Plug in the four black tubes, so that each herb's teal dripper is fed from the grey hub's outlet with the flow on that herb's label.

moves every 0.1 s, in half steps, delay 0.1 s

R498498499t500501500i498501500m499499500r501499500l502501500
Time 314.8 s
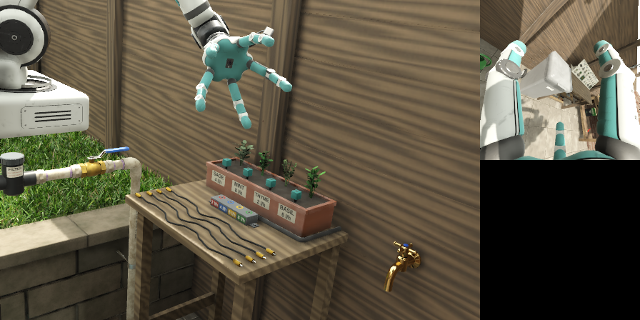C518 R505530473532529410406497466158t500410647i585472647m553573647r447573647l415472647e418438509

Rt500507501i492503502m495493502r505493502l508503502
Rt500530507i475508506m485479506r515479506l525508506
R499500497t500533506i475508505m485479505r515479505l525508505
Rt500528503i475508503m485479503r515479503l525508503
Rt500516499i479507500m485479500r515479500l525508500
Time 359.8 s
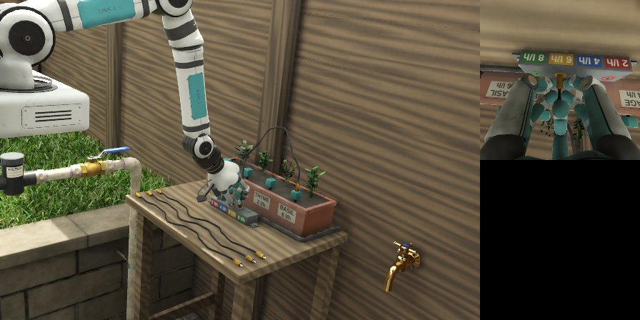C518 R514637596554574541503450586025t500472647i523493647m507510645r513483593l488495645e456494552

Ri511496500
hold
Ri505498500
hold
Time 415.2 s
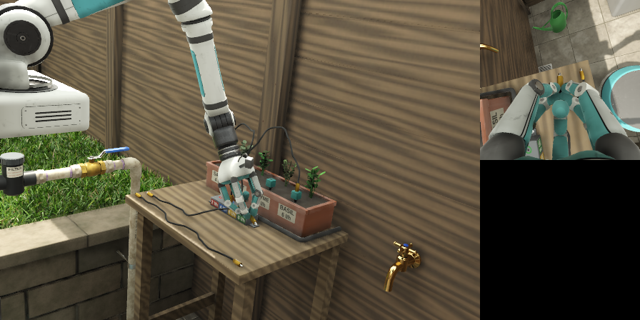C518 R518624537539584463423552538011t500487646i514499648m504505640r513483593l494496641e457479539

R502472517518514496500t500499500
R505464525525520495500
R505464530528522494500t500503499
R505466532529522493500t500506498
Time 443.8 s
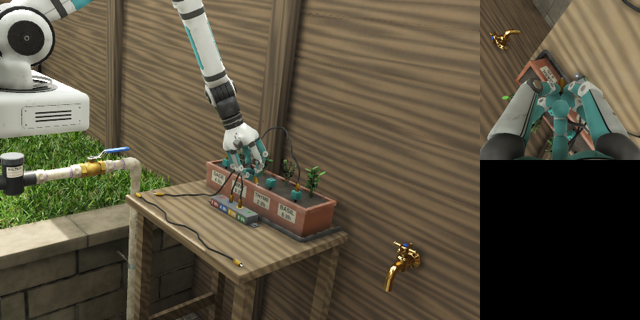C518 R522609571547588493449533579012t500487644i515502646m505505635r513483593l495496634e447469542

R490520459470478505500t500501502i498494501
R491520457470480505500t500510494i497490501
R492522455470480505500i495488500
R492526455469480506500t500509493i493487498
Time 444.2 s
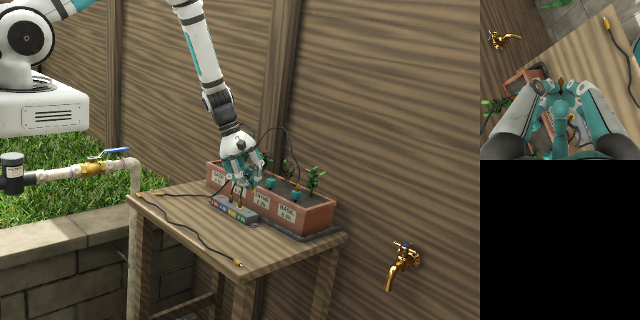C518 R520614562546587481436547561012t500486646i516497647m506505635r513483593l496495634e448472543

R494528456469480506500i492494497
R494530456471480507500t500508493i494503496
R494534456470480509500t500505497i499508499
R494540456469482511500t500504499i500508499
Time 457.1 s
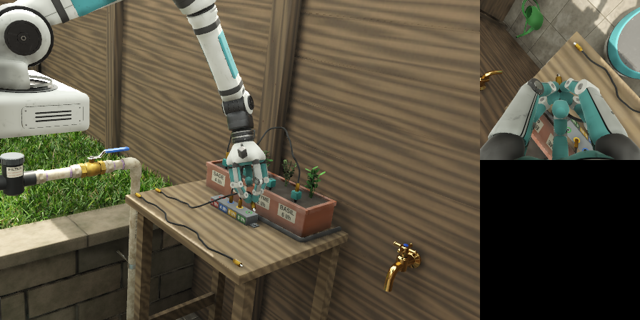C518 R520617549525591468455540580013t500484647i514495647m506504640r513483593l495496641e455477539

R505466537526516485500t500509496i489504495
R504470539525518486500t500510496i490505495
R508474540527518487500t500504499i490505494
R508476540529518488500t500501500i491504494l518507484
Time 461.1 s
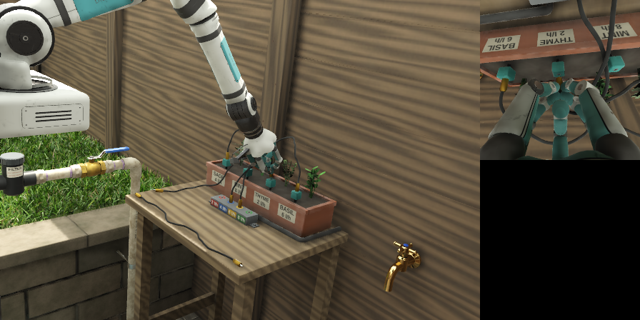C518 R537614604546580539519448583012t500485647i514495648m505504640r513483593l494496640e456483545

R501504498i493502495
R499506497t500503498i493502494
R497506496t500505497
Rt500507496i492502494m486487484
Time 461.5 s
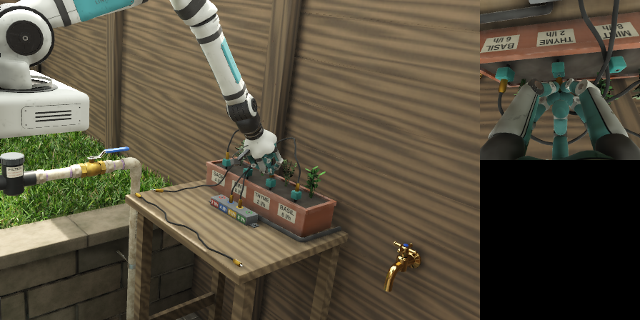C518 R537614605546580539519448583013t500485647i514495646m505504640r513483593l494496640e456484545

Rt500509495l518508484
Rt500510495i497501499
hold
R499502497499500502500t500499501i500500502
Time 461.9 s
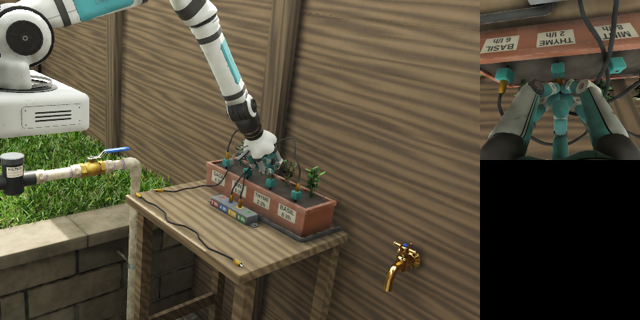C518 R537615605546580539519448583012t500487646i514496645m505505640r513483593l494497640e456484545

R499502497498500504500i500499502
R501504498497500505500i499499502
R501506498t500501499i497499501
R499510497498500504500t500504497i495500499
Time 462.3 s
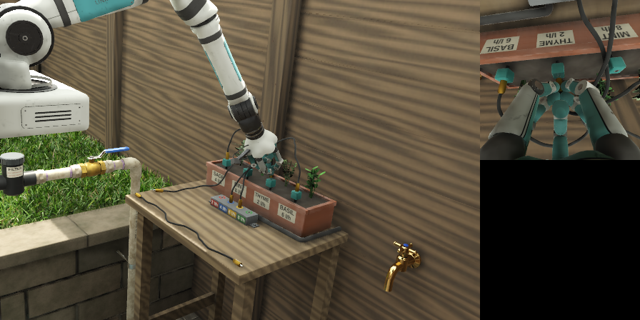C518 R537615605544581539520449584013t500485647i515495649m505505639r513483593l494497640e456484545

R499514497497500505500t500506496i494500497
R500516496
R498520495t500500501i499500497
R497522494496500503500
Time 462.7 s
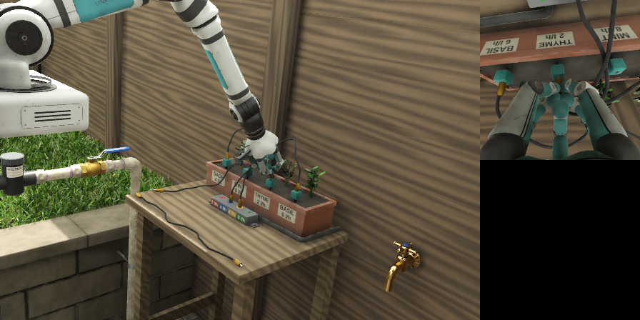C518 R537615605543582538520450584012t500486646i514495648m505506639r513483593l494498640e457485545

R497526494t500500502i500500497
R497530494t500501501i498500497
R495532493t500502500
R492530494t500503497i499500500
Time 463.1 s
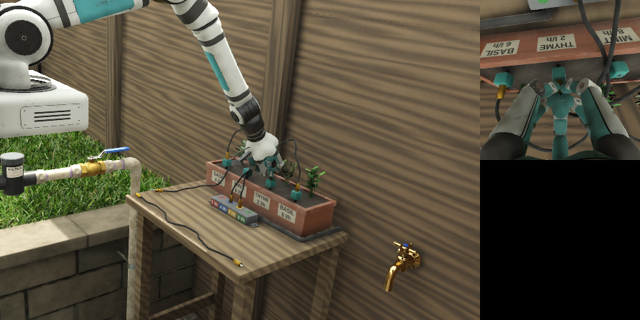C518 R538617605543582537521451585013t500486648i514496645m504507639r513483593l493499640e457487546

R492534494
R494538494
R494542494t500498501i500500502
R502500501500500500500t500497502
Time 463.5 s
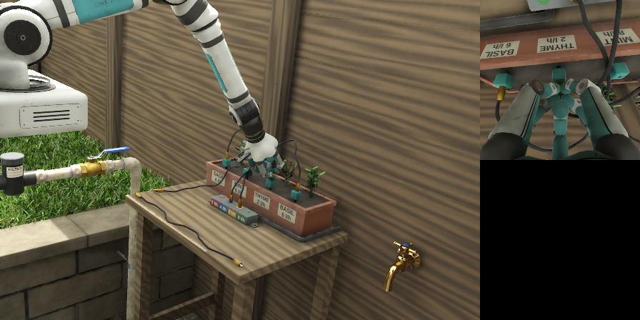C518 R537618605543582538520450584013t500488645i513496645m504509639r513483593l491500640e457487546

R502500501t500496502i501500502
Rt500499501
Rt500502499i498501499m486486485
Rt500505497i496501498
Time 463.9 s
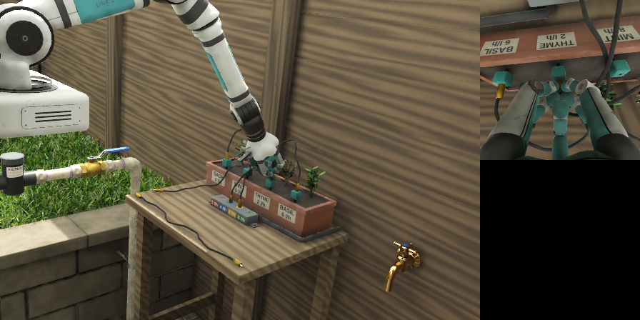C518 R538617605543582538520450584014t500484648i515495648m505505639r513483593l493497639e457487545

hold
Rt500493500i508497501m496497497l505502497
Rt500485497i510497500m506508500l490497500
Rt500485497i510497500
Rt500480499i510497499m509512504l487495505
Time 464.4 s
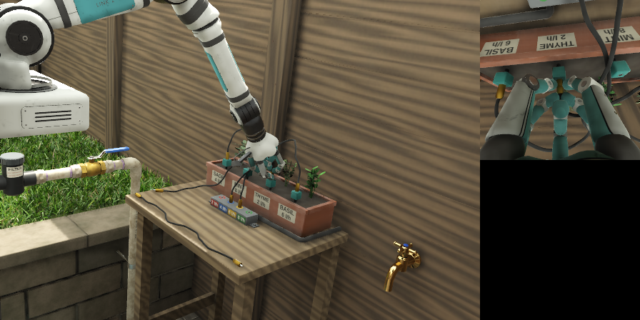C518 R538617605543582538520451585022t500475645i521493647m507509638r513483593l489497639e457487545

Rt500488502i512496500m504506506l494497506
Rt500495502m499500504l500500504
Rm498498503l502501503
Rt500502501i503499500m499499503
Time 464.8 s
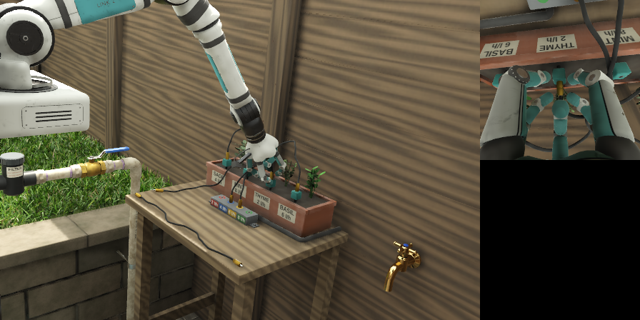C518 R538618605543582538520451585036t500462646i533490647m511515644r513483593l482494644e457487546

hold
Rl500500501
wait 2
R487470486
R474440477
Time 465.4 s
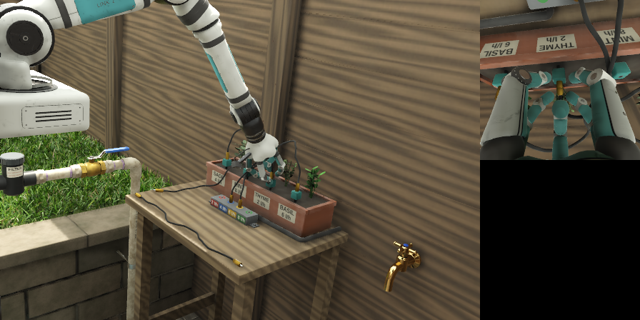C518 R538618605543582538520451585035t500463647i535489647m511515646r513483593l482494647e457487546

R460418472
R451416474500502500500
R446430483497506501500
R445446493493512501500
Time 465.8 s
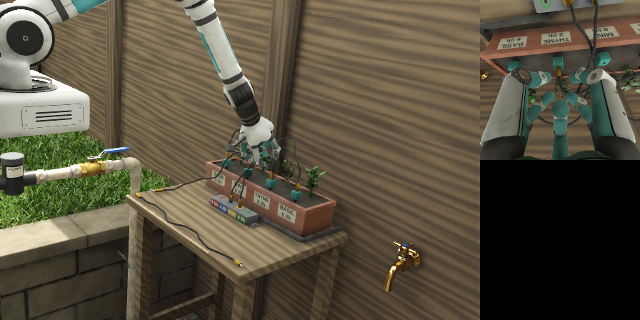C518 R532605601543582538520450584035t500463647i535489647m511514646r513483593l482494647e450472541

R440460502489518503500
R428472512486524506500
R418486518483526511500
R416498526482526517500
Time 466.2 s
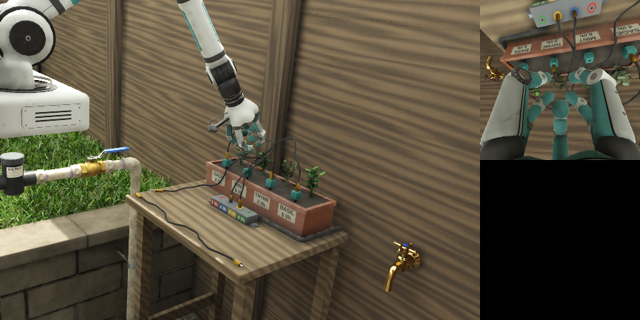C518 R518593601546585526532457584035t500463647i535489647m511514646r513483593l482494647e439461542

R420510528483524520500
R425518530485522524500
R429524532488520527500
R431528531489518530500
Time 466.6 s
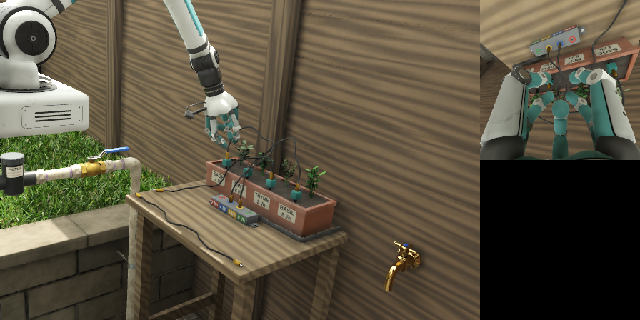C518 R501595606536593507552474581035t500463647i535489647m511514646r513483593l482494647e432462550

R434530531490516531500
R438532528492516532500
R439534529494516533500
R442538528496514534500
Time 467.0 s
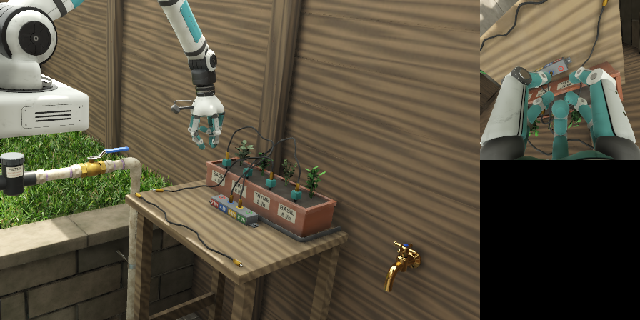C518 R486602613515599496566493575035t500463647i535489647m511514646r513483593l482494647e432469557

R445540527498512533500
R446542526498512533500
R448544525500510534500
R449550523502510535500
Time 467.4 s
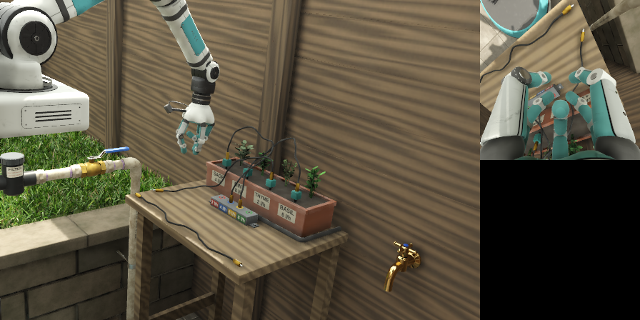C518 R473611620490599492573513568035t500463647i535489647m511514646r513483593l482494647e435479563

R452554522502510535500
R452556522502510535500
R455562521504510536500
R457572520505510534500
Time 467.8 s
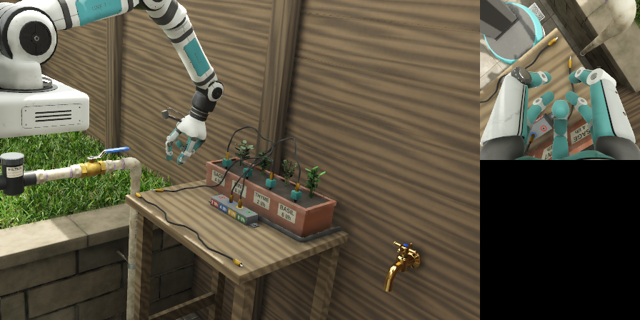C518 R461622625464593494572532562035t500463647i535489647m511514646r513483593l482494647e439494568

R465578515505508530500
R475570509504504518500
R487552502
R496524500
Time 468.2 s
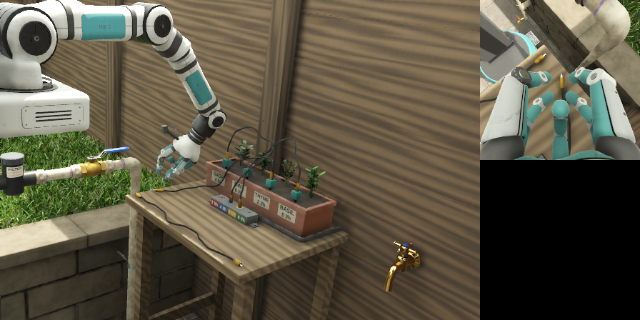C518 R453636629446584498567544559035t500463647i535489647m511514646r513483593l482494647e442515571

hold
hold
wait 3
R502498496
hold
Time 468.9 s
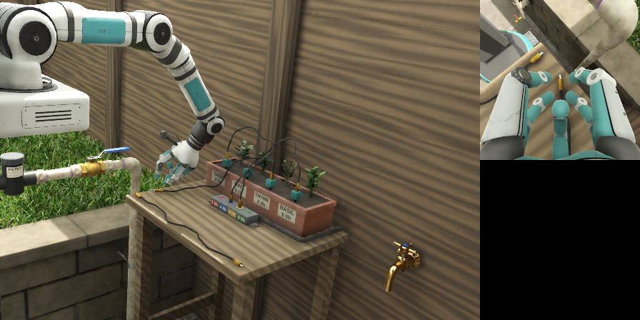C518 R452641630445584499567544560035t500463647i535489647m511514646r513483593l482494647e442518571

hold
hold
R503512499500492500500
R504528502501486498500
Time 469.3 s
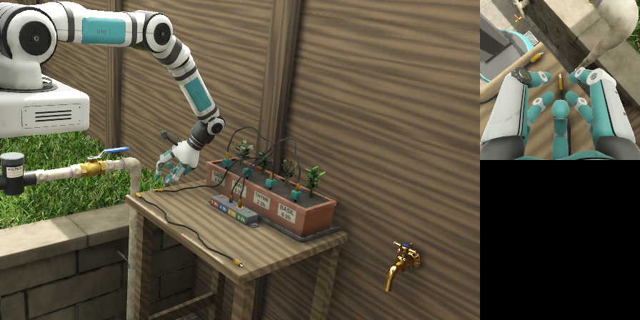C518 R453641630445584499567544560035t500463647i535489647m511514646r513483593l482494647e442518571

R500534500
R500530500
R499524497500500500500
R499518497
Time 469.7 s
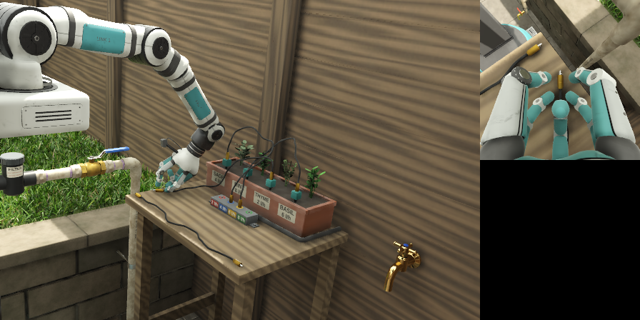C518 R453649630446584496563544564035t500463647i535489647m511514646r513483593l482494647e442527572

R499512497
R499508497
R497508496m499502502l499502501
Rm498504503l497505502
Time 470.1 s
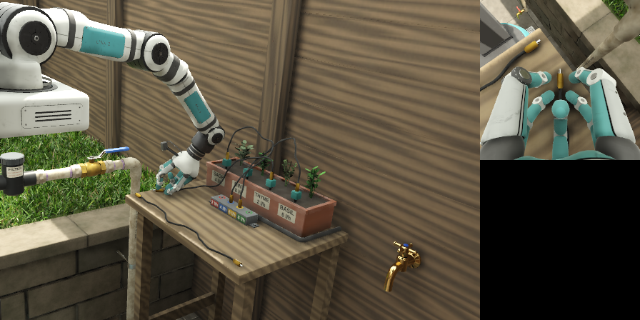C518 R453651631446584496563544564034t500463647i535489647m512513646r513483593l484492646e442531571

Rm497507503l495507502
Rm496510503l493509502
Rm490497500l507511499
Rm486486490l516510492
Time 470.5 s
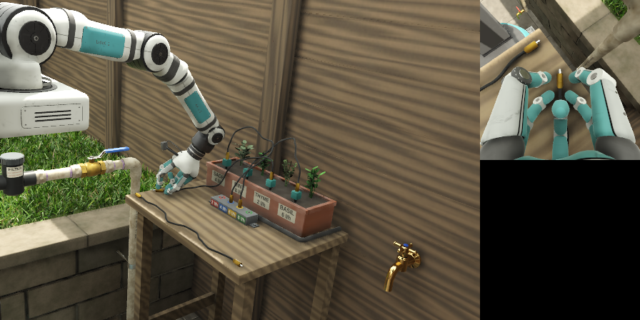C518 R453650631446584496563544564033t500463647i535489647m511513647r513483593l484493647e442531571

Rm487487490l514507492
Rm494495495l504502497
Rm494497497l502502499
Rm495498498l502502500
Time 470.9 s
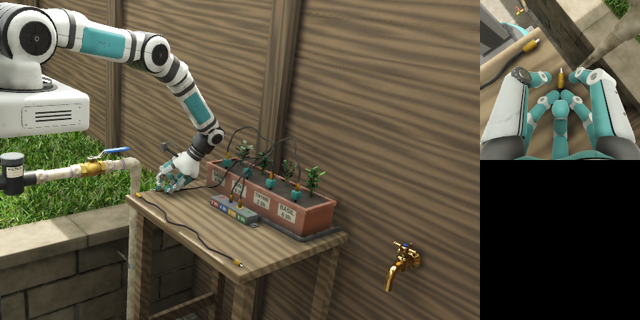C518 R453651631446584496563544564028t500463647i535489647m506505644r513483593l493496644e441531571

Rm496498499l501501501
hold
hold
hold
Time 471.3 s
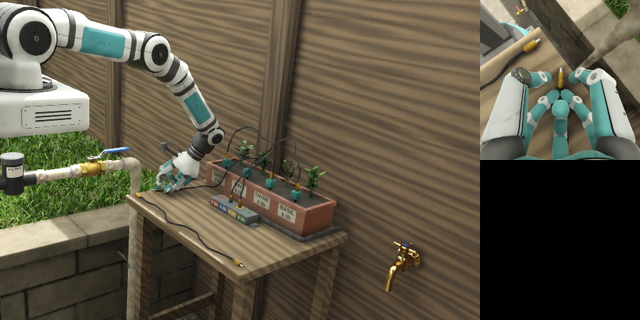C518 R453651631446584496563544564028t500463647i535489647m507505645r513483593l493496645e442531571

R496496495
R496486495
R497474496m494497497l503503499
R501460498l504503498
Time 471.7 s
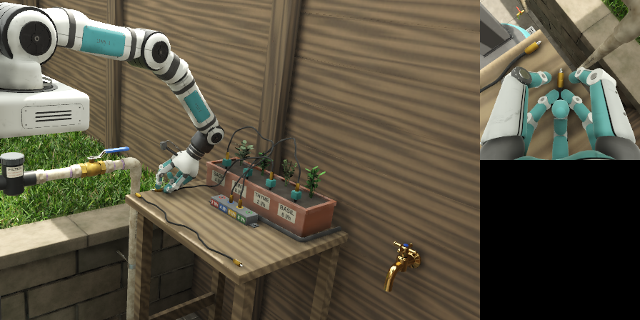C518 R453650630446584495563544564028t500463647i535489647m507506646r513483593l492496646e442529572

R501454498
R500468496
hold
hold
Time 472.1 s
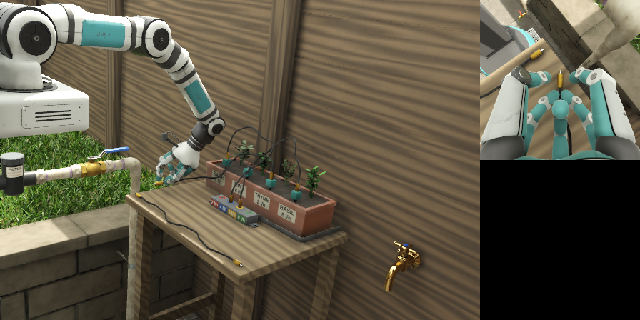C518 R453643630446584496563544564029t500463647i535489647m506507646r513483593l492497646e442522572

R499498497
hold
Rt500504500i496501500m496497498
Rt500519501i490503502m489487488l516506488
Rt500519501i490503502m487484486l519507486
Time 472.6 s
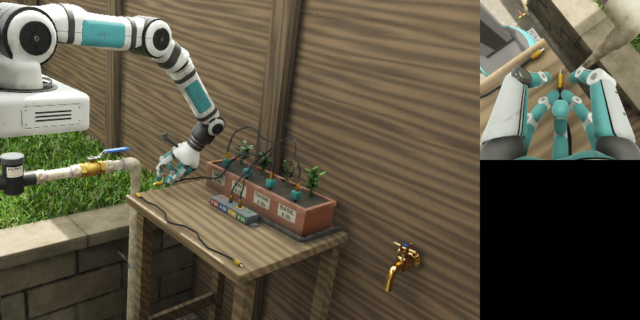C518 R453643630446584495563544564028t500464647i534489647m506507646r513483593l492497646e442521572

Rt500516499i490503501m487485486l519507486
Ri486504498m486486486l518508486
Rt500504499i488504498
Ri491503498
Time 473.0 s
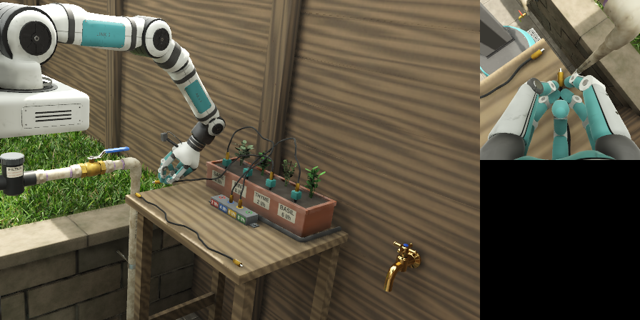C518 R453643630446584495563544564015t500483648i524492649m507504645r513483593l495495644e442521572

hold
hold
Rl517508486
hold
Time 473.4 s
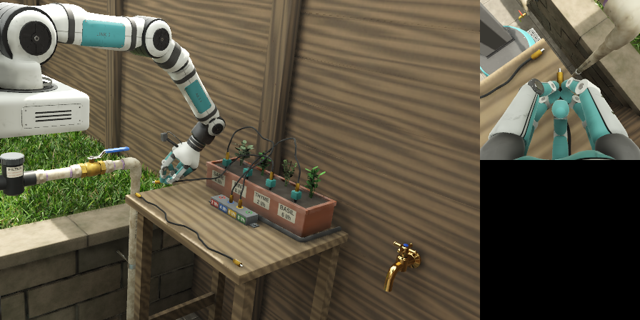C518 R453643630446584495563544564014t500484648i516495648m507504645r513483593l495495644e442521572

hold
hold
R503472495506498489500
R506448489510494481500
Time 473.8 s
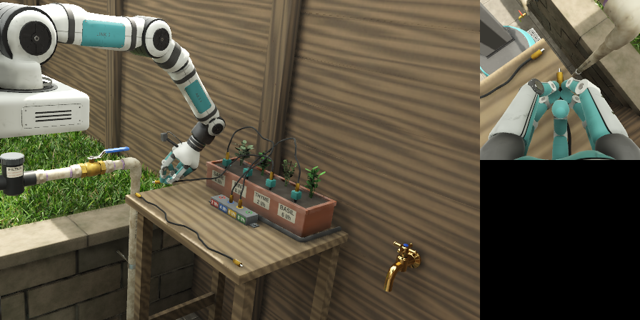C518 R453643630446584495563544564014t500484648i516495648m507504644r513483593l495495644e442521572

R511440483514492473500
R517452477514492469500
R522458475515490467500
R523464474514490469500
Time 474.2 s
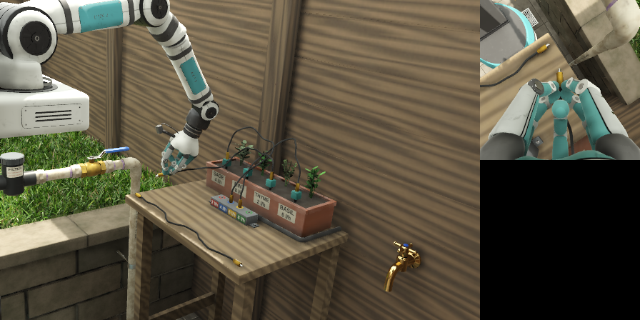C518 R456633628462593502566526570014t500484648i516495648m507504644r513483593l495496644e439499570

R523470474514490469500m486487486
R524476472514490469500
R527480471514488469500
R528482472514488469500
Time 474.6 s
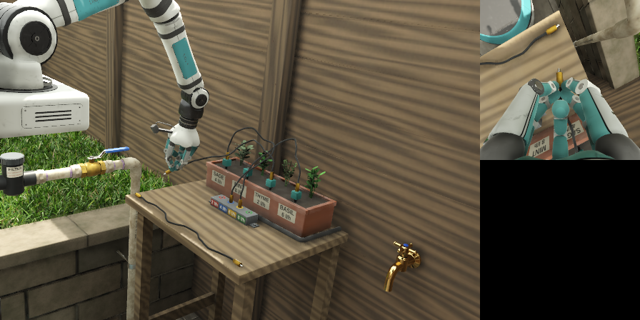C518 R462627623484598510564502577014t500484648i516495648m507504644r513483593l495495644e436484566

R528484472514488469500l517508486
R530486473512488468500m486486486
R533488472512488468500
R533492472512488468500
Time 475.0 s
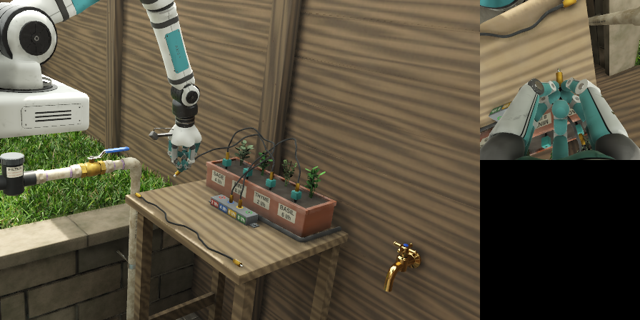C518 R469624617506598520555480581014t500484648i516495648m507504644r513483593l495495644e434475562

R533496472512488468500
R536498471512488468500
R540500471512488468500
R542502472511490467500
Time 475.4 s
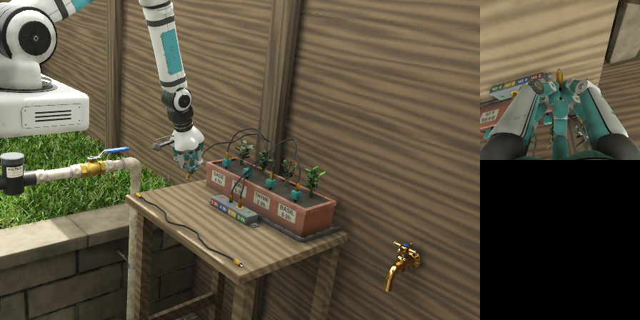C518 R477623613526592531540461583014t500484648i516495648m507504644r513483593l495495644e434473559

R543506478512490465500
R547512480512490465500
R550520486511490467500
R553524494511492470500
